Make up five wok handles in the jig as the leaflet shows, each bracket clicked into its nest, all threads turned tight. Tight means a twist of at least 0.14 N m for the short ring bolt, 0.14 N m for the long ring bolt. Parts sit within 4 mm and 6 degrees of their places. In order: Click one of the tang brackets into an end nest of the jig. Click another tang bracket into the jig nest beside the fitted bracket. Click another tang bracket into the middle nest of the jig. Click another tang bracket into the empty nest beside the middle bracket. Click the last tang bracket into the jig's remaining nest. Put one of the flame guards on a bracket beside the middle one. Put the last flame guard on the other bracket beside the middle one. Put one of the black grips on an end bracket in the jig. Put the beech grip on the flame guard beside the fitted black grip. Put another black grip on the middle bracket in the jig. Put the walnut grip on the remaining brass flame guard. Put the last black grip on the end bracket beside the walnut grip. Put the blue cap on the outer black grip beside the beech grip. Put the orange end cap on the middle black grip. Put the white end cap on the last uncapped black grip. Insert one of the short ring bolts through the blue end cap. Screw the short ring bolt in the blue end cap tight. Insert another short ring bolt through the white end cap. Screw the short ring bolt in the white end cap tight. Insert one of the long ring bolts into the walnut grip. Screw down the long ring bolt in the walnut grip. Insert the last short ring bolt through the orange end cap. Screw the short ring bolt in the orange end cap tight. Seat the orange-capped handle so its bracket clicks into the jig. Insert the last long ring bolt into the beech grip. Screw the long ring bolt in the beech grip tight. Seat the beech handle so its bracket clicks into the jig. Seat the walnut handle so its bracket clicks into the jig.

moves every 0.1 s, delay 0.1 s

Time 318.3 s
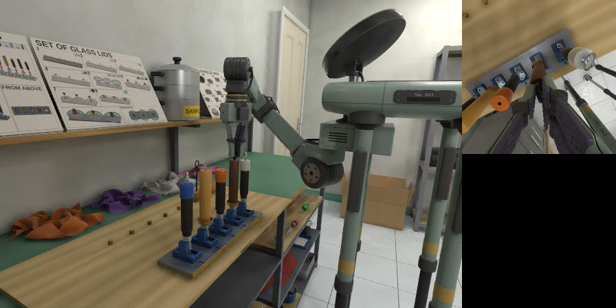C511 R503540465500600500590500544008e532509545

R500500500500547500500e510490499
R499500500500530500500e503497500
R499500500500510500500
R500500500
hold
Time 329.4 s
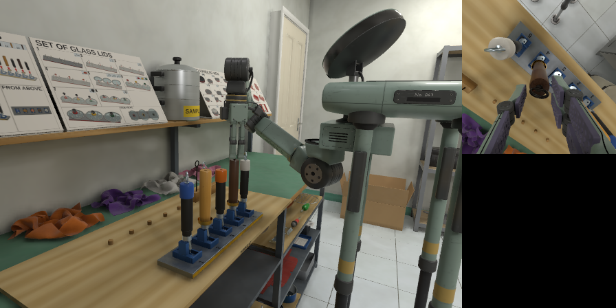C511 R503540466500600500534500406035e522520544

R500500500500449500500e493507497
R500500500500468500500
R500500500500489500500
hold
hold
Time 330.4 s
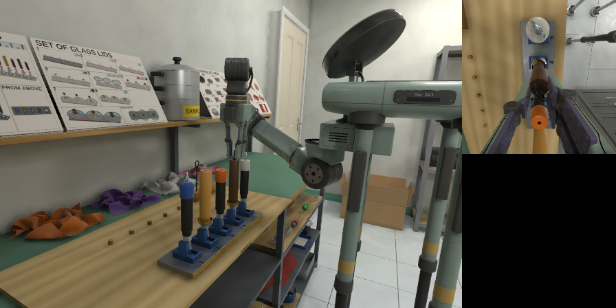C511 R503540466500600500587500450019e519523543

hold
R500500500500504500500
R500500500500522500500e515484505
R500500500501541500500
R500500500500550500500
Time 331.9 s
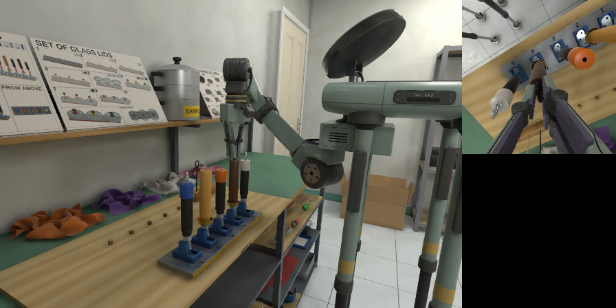C511 R503540466500600500409500458008e531510545

R500500500500551501500e500500500
R500500500500551500500e501498500
R500500500500552500500e499501500
R500500500500551500500e500501500
R500500500500551500500e501499500
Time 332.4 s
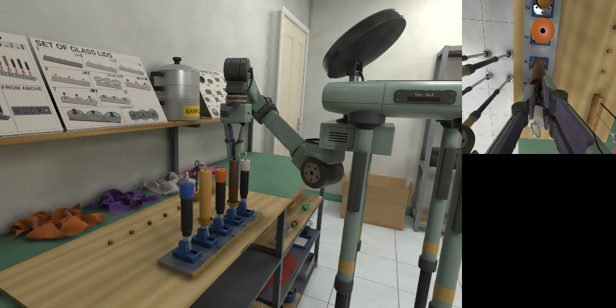C511 R503540466500600500414500551008e531510546

R500500500500551500500e499500500
R500500500500552500500e500500500
R500500500500552500500e500501500
R500500500500552500500e498502500
R499500500500551500500e501499500
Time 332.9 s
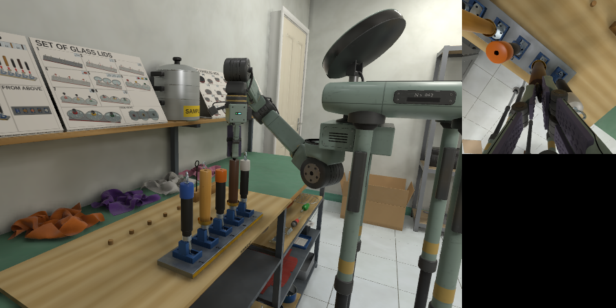C511 R503540466500600500494500600008e531510545

R500500500500551500500e501498500
R500500500500552500500e502498500
R500500500500551500500e501499500
R500500500500552500500e500501500
R500500500500551500500e509492500
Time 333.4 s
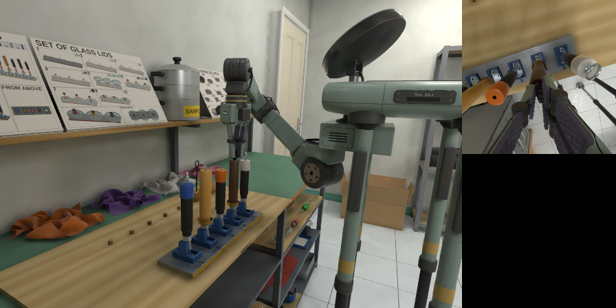C511 R503540466500600500580500560008e532510546

R500500500500550500500e517483499
R500500500500548500500e512488499
R500500500500530500500
Re500500500
hold
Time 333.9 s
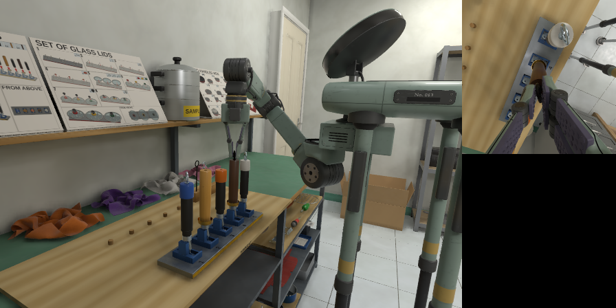C511 R503540465500600500600500490008e537505545

R500500500500500500500
hold
R500500500500499500526
R499500500500492500500
R499500500500484500500
R500500500500474500500
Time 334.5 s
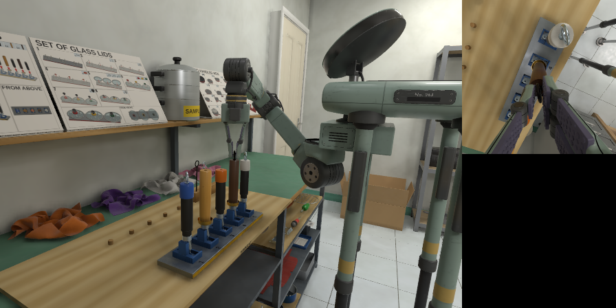C511 R503540466500600500600500495013e536506545

R501500500500464500500e477523500
R500500500500455500500
R500501500500449500500
R500500500500446500500e484516496
R500500500501445500500e493506497
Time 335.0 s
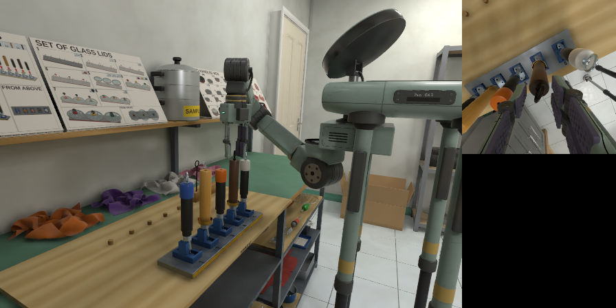C511 R503540466500600500578500562034e524518545

R500500500501446500500e497502498
R500500500500445500500e500500500
R500500500500446500500e503497501
R501500500500444500500e503497501
R500500500500445500500e499501500
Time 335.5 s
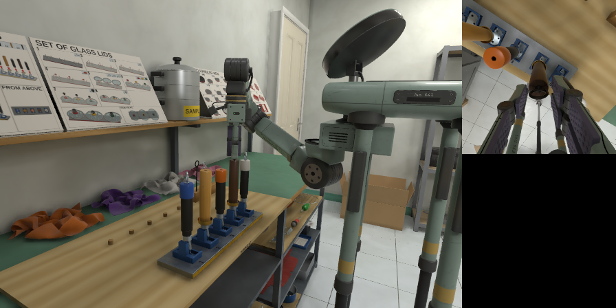C511 R503540466500600500485500599034e522519544

R500500500500444500500e499501500
R500500500500446500500e501499500
R500500500500446500500e502498501
R500500500500446500500e498502500
R500500500500445500500e497503499
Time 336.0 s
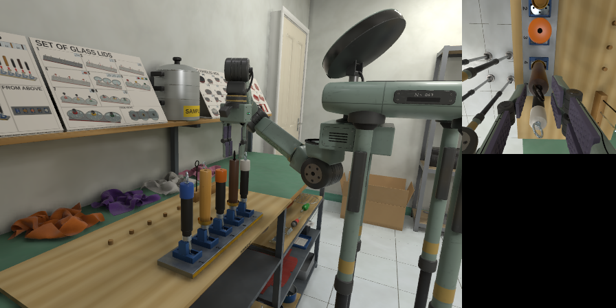C511 R503540466500600500404500528034e522520544

R500500500500445500500e500500500
R500500500500444500500e502498501
R500500500500445500500e503497501
R500500500500445500500e500500500
R500500500500445500500e498502499
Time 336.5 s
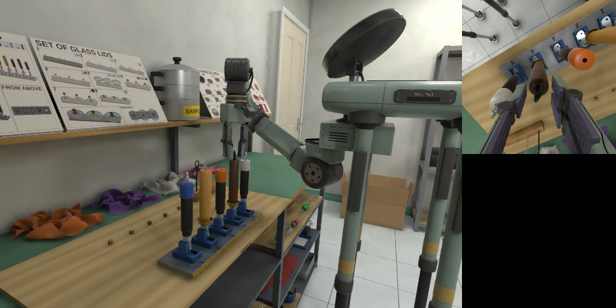C511 R503540466500600500421500438034e522519544

R500500500500445500500e499500498
R500500500500446500500e502498500
R500500500500446500500e502497500
R500500500500445500500e499501499
R500500500500446500500e499501499
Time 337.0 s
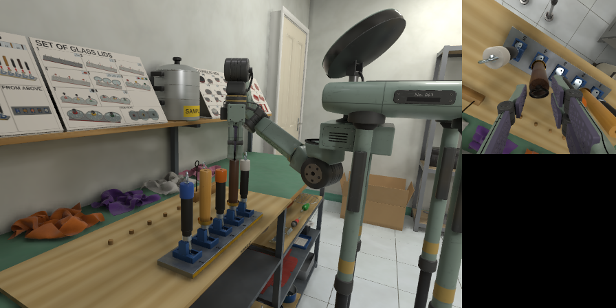C511 R503540466500600500514500401034e522519544

R500500500500445500500e494506498
R500500500500449500500e491509497
R500500500500468500500
R500500500500489500500
hold
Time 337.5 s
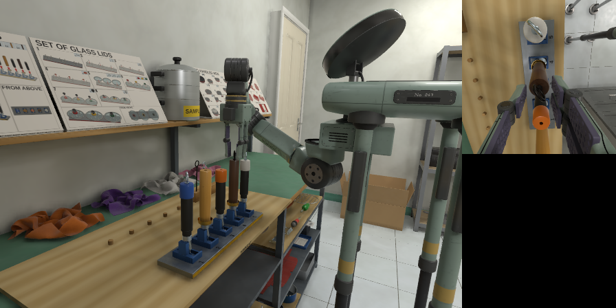C511 R503540466500600500586500449034e519523543

hold
R500500500500501500474
hold
hold
hold
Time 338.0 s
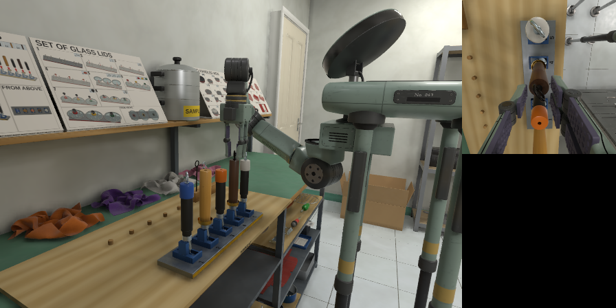C511 R503540465500600500586500450029e519523543

hold
hold
R500500500500504500500e504495502
R500500500500522500500e515484505
R500500500500542500500
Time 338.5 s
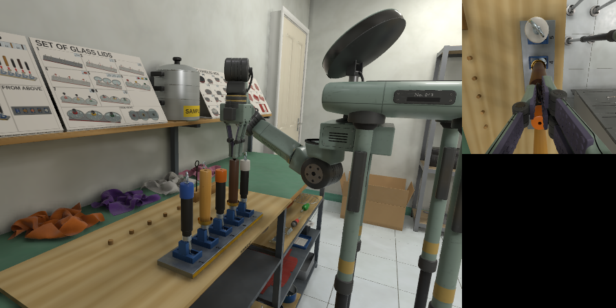C511 R503540465500600500585500448007e519522543

R500500500500551500500
R500500500500553500500e524476503
R500500500500554500500e512488502
R500500501500554500500e501499501
R500500500500553500500e502499500
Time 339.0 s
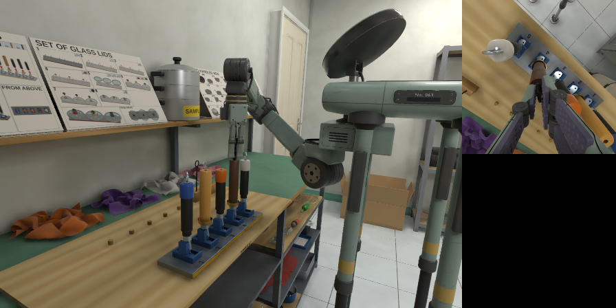C511 R503540465500600500500500400007e531511546

R500500500500553500500e502498500
R500500500500553500500e500500500
R500500500500553500500e500500500
R500501500500553500500e502499500
R500500500500553500500e500500501
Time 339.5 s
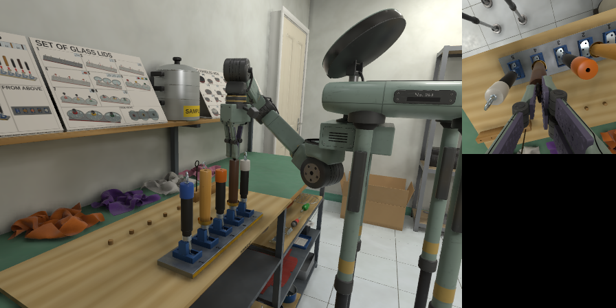C511 R503540466500600500421500439007e531510546

R500500500500553500500e498502500
R500500500500553500500e498503500
R500500500500553500500e501500500
R500500500500554500500e501499500
R500500500500555500500e499501500
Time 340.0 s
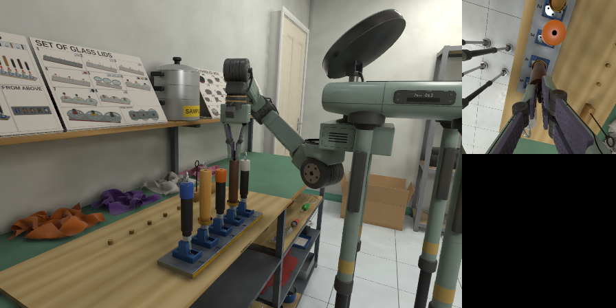C511 R503541465500600500406500533007e531510546

R500500500500553500500e497503500
R500500500500554500500e501498500
R500501500500553500500e502497500
R500501500500553500500e500500500
R500500500500552500500e497503499
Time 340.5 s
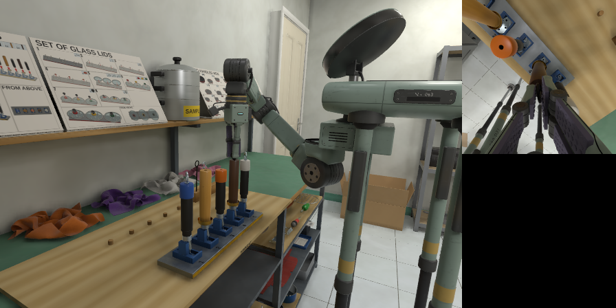C511 R503541465500600500480500598007e531510546

R500500500500553500500e500500499
R500500500500554500500e502498500
R500500500500554500500e500500500
R500500500500552500500e497502499
R500500500500545500500e504496500
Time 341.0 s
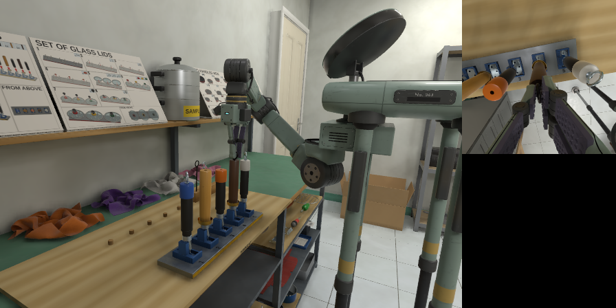C511 R503541465500600500572500570007e531510546

R500500500500536500500
R500500500500527500500
R500500500500518500500e509492499
R499500500500510499496
R499500500500503499497
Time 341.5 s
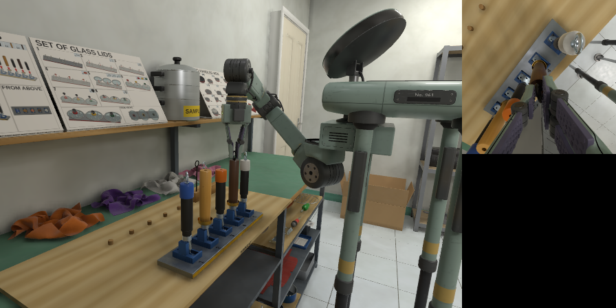C511 R503541465499600500599500515009e536506546

hold
hold
hold
hold
R500500501500513501500e501499501
R500500501500523500500e501499501
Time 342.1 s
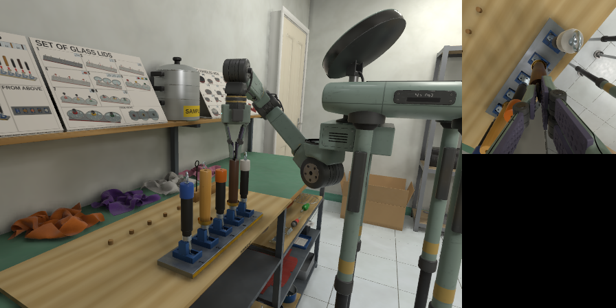C511 R503541465500600500599500513006e536506545

R499500501500518500500
hold
R500500500
hold
R500500500500500500527
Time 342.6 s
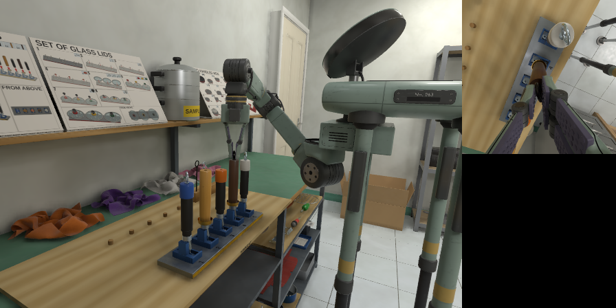C511 R503541466500600500600500491008e537505546

R500500500500494500500e494506500
R500500500500485500500
R500501500500475500500
R500500500500465500500e478520499
R500500499500458500500
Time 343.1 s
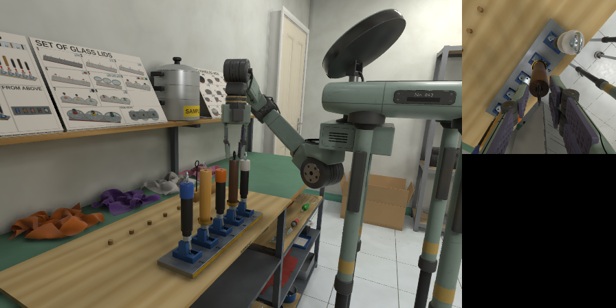C511 R503541466500600500598500521033e533509546

R500501499501453500500e471528494
R500501500501450500500e481519495
R500500500500451500500e494507498
R501499500500450500500e501499500
R500500500500450500500e499500500
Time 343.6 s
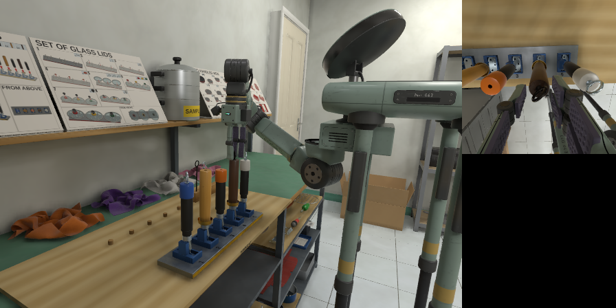C511 R503541466500600500543500590035e522520544

R500500500500451500500e500500500
R500500500500450500500e500500500
R500500500500449500500e501499500
R500500500500450500500e502498501
R500500500500450500500e501499500
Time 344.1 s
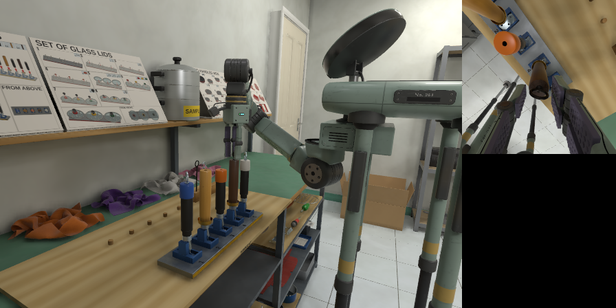C511 R503541466500600500444500583035e522519544

R500500500500454500500e500499499
R500500500500471500500e501499500
hold
R500500500500499500500
hold
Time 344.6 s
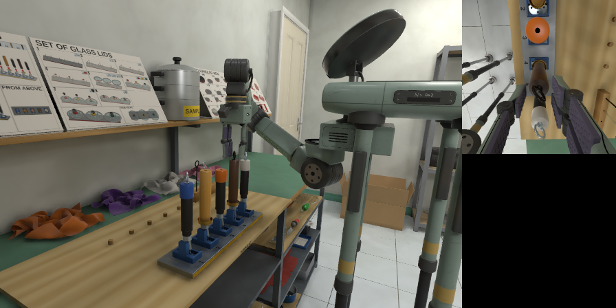C511 R503541466500600500414500550035e522519544

R500500500500500500474
hold
hold
hold
hold
hold
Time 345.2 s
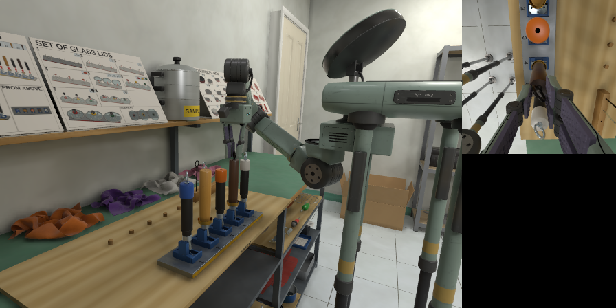C511 R503541466500600500414500550018e522519544

hold
hold
R500500500500502500500
R500500500500507500500
R500500500500511500500
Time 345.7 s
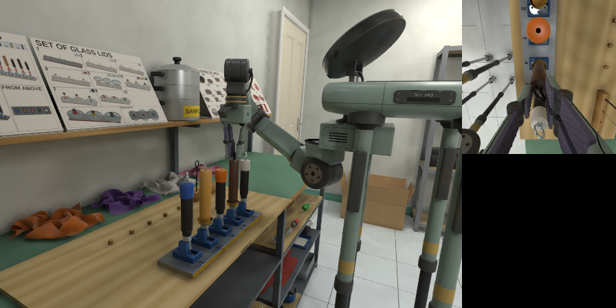C511 R503541466500600500413500550017e522519544

R500500500500510500500
hold
hold
R500500500500495500506
R500500500500486500500
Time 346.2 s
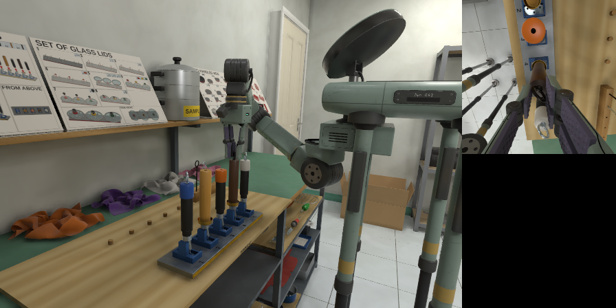C511 R503541466500600500417500556018e524518545

R500500500500479500500e499501500
R500500500500477500500e501499501
R500500500500486500500
R500500500500495500500
hold
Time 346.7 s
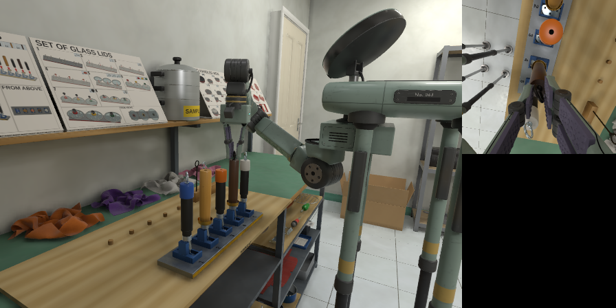C511 R503541466500600500404500528015e522520544

hold
R500502500
R500504500
R500507500
R500509500
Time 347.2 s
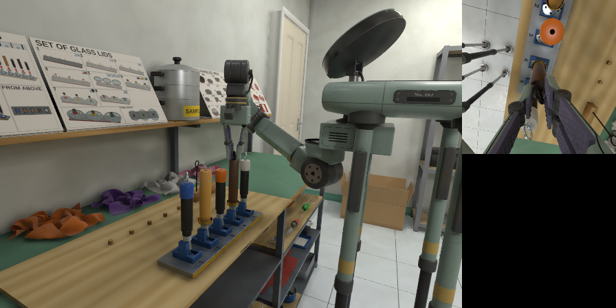C511 R503542466500600500404500527015e522520544

R500511500
R500514500
R499515500
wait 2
R499510500500500499509
R499504501
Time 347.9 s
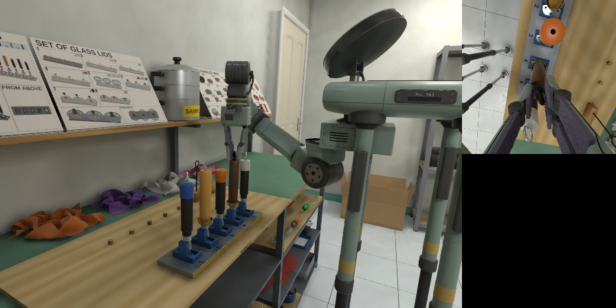C511 R503542466499600500404499527015e522521545

R501496505
R503490511500501500500
R504487525500504500500e523493517
R503491537501510500500e537490526
R494499536501524499500e537490523
